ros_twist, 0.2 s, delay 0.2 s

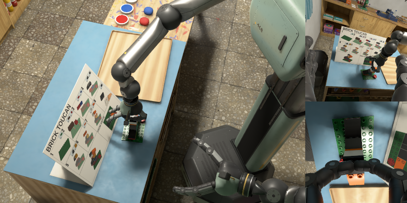R 568 -113 879, 0 2 -100, 90 -43 0, 0, tips 0 -11 126, 23 102 129, 0 3 127, -23 101 131. L 508 288 1266, 70 -67 -24, -62 -74 26, 126, tips 0 76 145, 23 -74 147, 0 -74 147, -23 -74 147. Base. Camera 733 586 2166, -18 -50 -85, -95 32 2

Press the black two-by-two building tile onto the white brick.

right_twist: {linear: {x: 0.005, y: 0.000, z: 0.008}, angular: {x: 0.00, y: 0.00, z: 0.00}}
right_gripper: {position: 0.000}
right_thumb: {thumb_x: 0.000, thumb_y: 0.016, thumb_z: -0.003}
right_index: {index_x: 0.000, index_y: 0.000, index_z: 0.000}
right_middle: {middle_x: 0.000, middle_y: 0.000, middle_z: 0.000}
right_ring: {ring_x: 0.000, ring_y: 0.000, ring_z: 0.000}
left_twist: {linear: {x: 0.000, y: 0.000, z: 0.000}, angular: {x: 0.00, y: 0.00, z: 0.00}}
left_gripper: {position: 0.126}
left_thumb: {thumb_x: 0.000, thumb_y: 0.000, thumb_z: 0.000}
left_index: {index_x: 0.000, index_y: 0.000, index_z: 0.000}
left_middle: {middle_x: 0.000, middle_y: 0.000, middle_z: 0.000}
left_ring: {ring_x: 0.000, ring_y: 0.000, ring_z: 0.000}
cmd_vel: {linear: {x: 0.000, y: 0.000}, angular: {z: 0.00}}
